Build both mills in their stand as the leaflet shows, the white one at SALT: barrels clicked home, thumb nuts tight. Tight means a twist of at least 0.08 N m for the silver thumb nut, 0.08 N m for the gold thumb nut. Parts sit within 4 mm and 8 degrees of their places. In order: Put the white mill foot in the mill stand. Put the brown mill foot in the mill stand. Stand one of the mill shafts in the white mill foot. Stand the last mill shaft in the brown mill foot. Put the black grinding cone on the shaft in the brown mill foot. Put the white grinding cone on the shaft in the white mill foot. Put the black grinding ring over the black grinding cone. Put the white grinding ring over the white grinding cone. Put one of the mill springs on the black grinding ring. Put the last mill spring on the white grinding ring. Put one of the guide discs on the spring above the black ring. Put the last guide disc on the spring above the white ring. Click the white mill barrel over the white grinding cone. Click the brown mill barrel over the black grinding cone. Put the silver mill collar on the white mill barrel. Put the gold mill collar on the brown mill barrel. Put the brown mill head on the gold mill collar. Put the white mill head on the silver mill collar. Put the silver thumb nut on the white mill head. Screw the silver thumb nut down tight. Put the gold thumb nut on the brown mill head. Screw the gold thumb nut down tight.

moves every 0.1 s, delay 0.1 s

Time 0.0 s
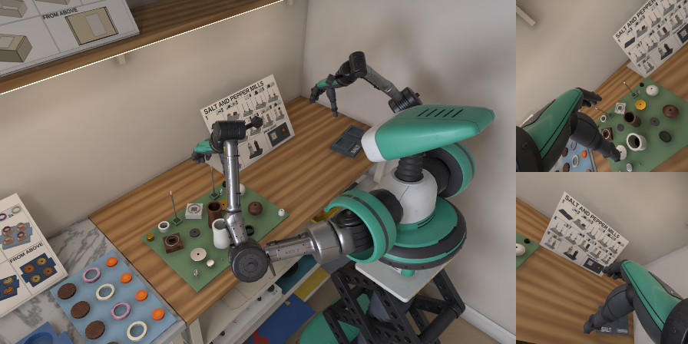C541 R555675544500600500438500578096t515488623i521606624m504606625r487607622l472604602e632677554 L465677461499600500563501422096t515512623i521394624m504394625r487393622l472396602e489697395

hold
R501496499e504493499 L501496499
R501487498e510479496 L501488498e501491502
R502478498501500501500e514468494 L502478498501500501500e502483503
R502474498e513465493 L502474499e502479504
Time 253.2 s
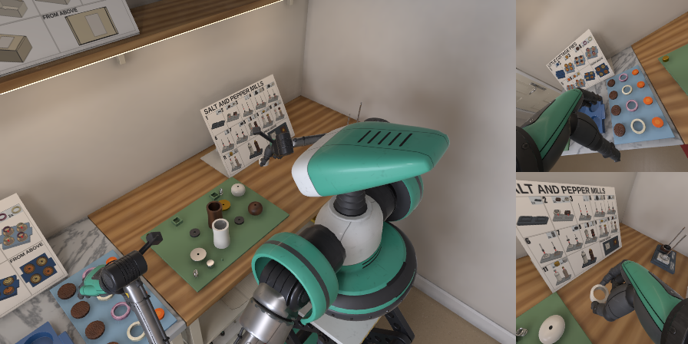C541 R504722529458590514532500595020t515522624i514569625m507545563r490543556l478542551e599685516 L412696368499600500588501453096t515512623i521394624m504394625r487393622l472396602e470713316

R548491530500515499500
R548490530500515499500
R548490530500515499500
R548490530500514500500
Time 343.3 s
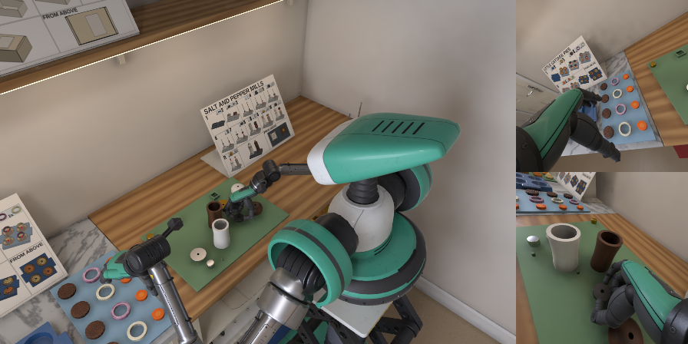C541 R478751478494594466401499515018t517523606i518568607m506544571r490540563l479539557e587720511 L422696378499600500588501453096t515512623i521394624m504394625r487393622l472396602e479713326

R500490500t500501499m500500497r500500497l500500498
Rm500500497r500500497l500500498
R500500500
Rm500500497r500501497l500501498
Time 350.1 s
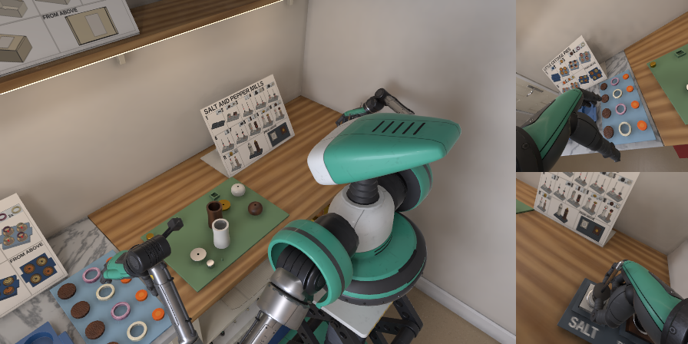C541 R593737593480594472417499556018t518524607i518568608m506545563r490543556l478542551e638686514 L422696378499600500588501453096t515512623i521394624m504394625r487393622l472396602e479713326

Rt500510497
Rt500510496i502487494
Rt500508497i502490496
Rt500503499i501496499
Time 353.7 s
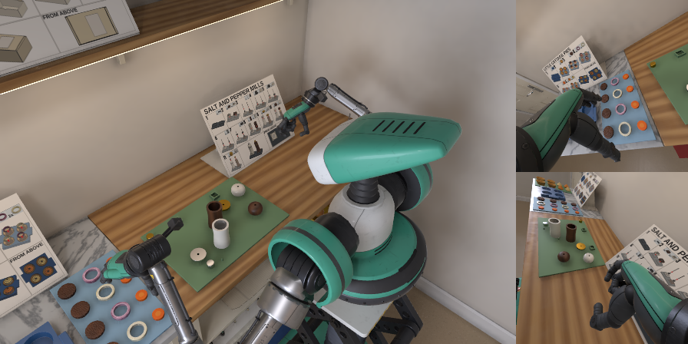C541 R527707540503596472401500490029t516516607i516578607m506544575r490540566l479539560e616695522 L422696378499600500588501453096t515512623i521394624m504394625r487393622l472396602e479713326

R462508459501487501500
R463507458501487501500
R463508458501487501500
R464508457501487501500
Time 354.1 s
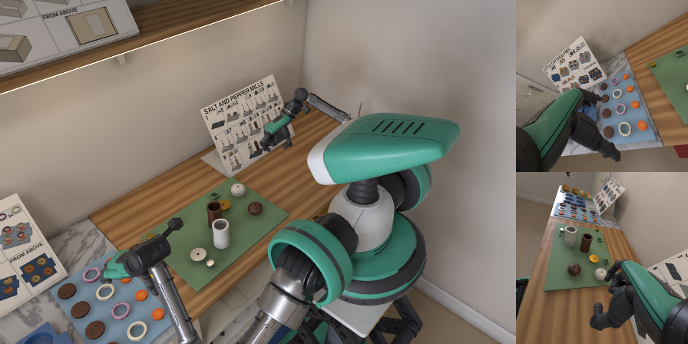C541 R511710523508596474404500471029t516516607i516578607m506544575r490540566l479539560e602699523 L422696378499600500588501453096t515512623i521394624m504394625r487393622l472396602e479713326

R465508457501487501500
R466508456501487501500
R467509455501487501500
R468509455501487501500e463502490
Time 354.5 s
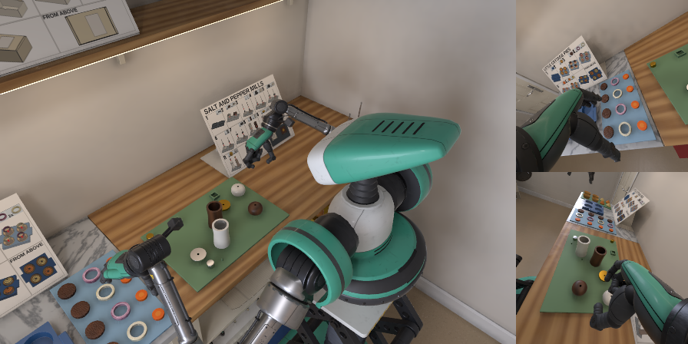C541 R496714505512597477412500453029t516516607i516578607m506544575r490540566l479539560e586703521 L422696378499600500588501453096t515512623i521394624m504394625r487393622l472396602e479713326

R469509454501487501500
R469508454501487501500
R469509454501487501500
R469509454501487502500
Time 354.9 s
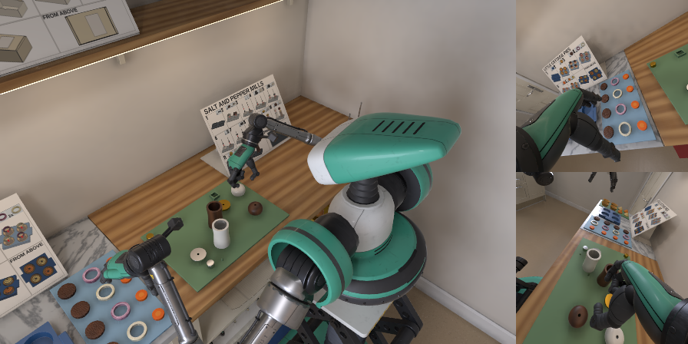C541 R483718485516597482423500436029t516516607i516578607m506544575r490540566l479539560e569704516 L422696378499600500588501453096t515512623i521394624m504394625r487393622l472396602e479713326

R469509454501487502500
R469508455501488502500
R471508457500488502500
R477507465500491501500
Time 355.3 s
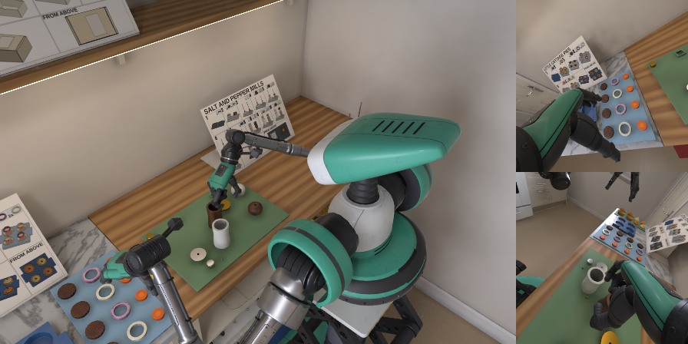C541 R470722466517597486436500423029t516516607i516578607m506544575r490540566l479539560e552703505 L422696378499600500588501453096t515512623i521394624m504394625r487393622l472396602e479713326

R484505476500494501500
R492502488500497501500
hold
hold
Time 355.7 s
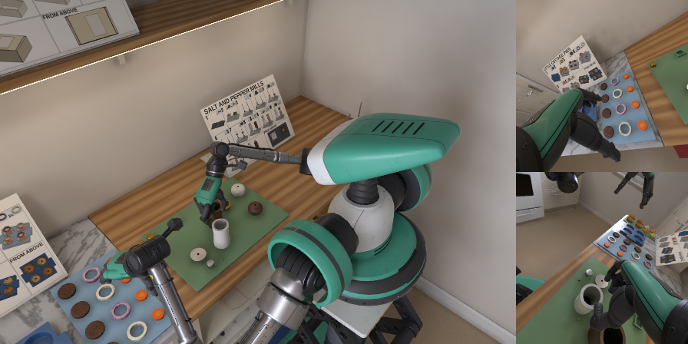C541 R463724455518598488445500417029t516516607i516578607m506544575r490540566l479539560e543701497 L422696378499600500588501453096t515512623i521394624m504394625r487393622l472396602e479713326

hold
hold
hold
Rt500500501i500501502
Rt501496508i500507510m499501511
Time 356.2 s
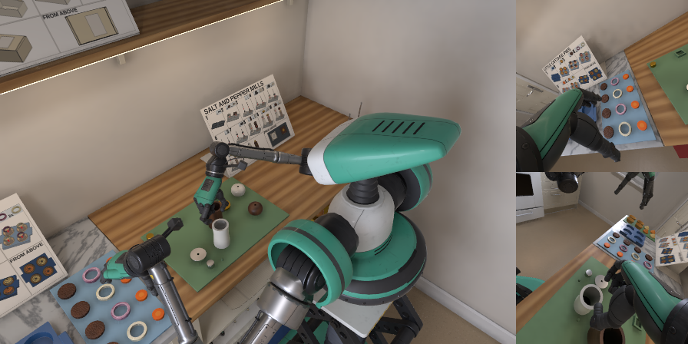C541 R463724455518598488445500417029t516516607i516578607m506544575r490540566l479539560e543701497 L422696378499600500588501453096t515512623i521394624m504394625r487393622l472396602e479713326

Rt503487515i502517517m498514535
Rt500478514i505523513m499537546
Rt497477507i507518505m501557536
Rt500485501i506506501m502548515
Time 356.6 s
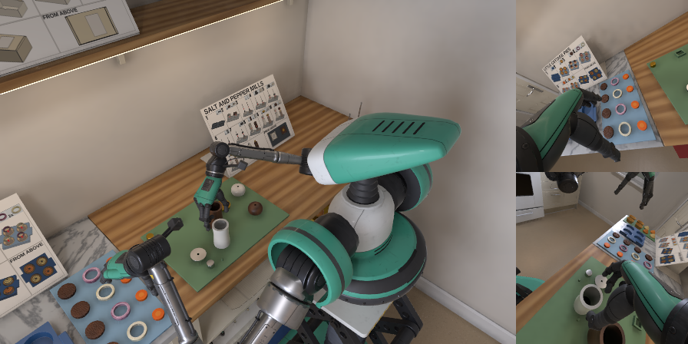C541 R463724455518598488445500417070t517499623i519600625m504567618r490540566l479539560e544701497 L422696378499600500588501453096t515512623i521394624m504394625r487393622l472396602e479713326

Rt500494500i503503500
Rt499498500m500510499
Rt498499500
hold
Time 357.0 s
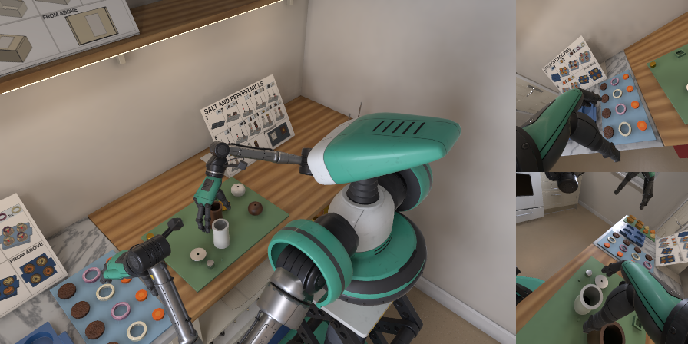C541 R463724455518598488445500417096t516488623i523606624m506606625r490540566l479539560e544701497 L422696378499600500588501453096t515512623i521394624m504394625r487393622l472396602e479713326

hold
Rt500505501i500492501m500494500
Rt500511501i500486501m500488500
Rt500508501m500488500
Rt500506500i500496500m500495500
Rt500501500
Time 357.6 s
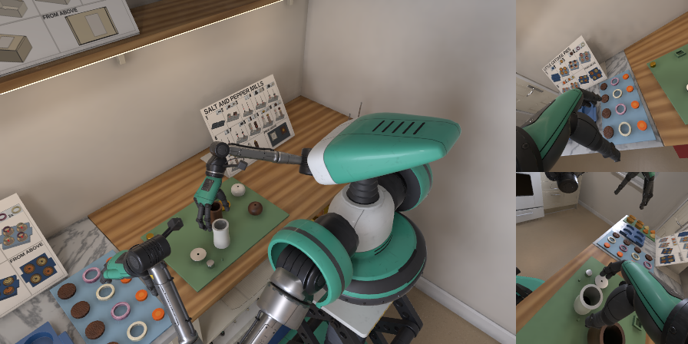C541 R463724455518598488445500417082t515497624i523593625m506596625r490540566l479539560e543701497 L422696378499600500588501453096t515512623i521394624m504394625r487393622l472396602e479713326

Rt500508501i500496500m500497500r500500499l500500499
Rt500503500i500499500m500497500r500499500l501500500
Rt500506500i500498500m500497500r500499500
Rt500499500i500502500m501500500r500500501
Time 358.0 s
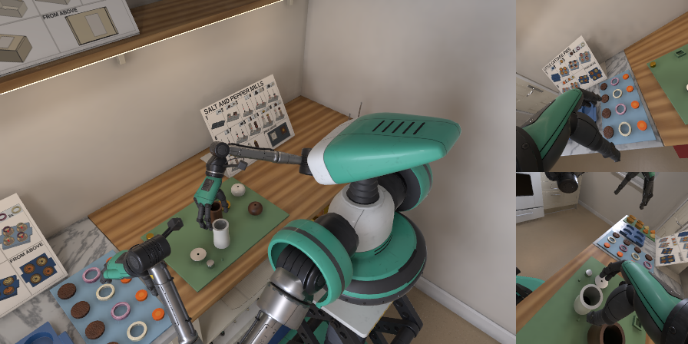C541 R463724455518598488445500417072t515504625i523591626m506592625r490540566l479539560e544701497 L422696378499600500588501453096t515512623i521394624m504394625r487393622l472396602e479713326

hold
R502504499
R504512497501499500500
R505517496e506507503
R505518497
R503515498
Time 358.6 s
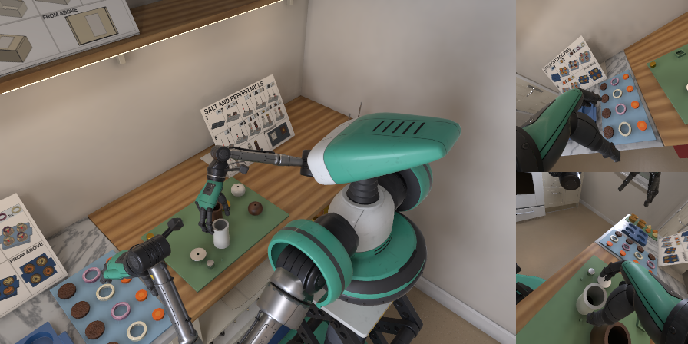C541 R464728454518598489445500416075t515501625i523592625m507592625r490540566l479539560e545703498 L422696378499600500588501453096t515512623i521394624m504394625r487393622l472396602e479713326

R502512499
R501508500
R500504500
R500501500
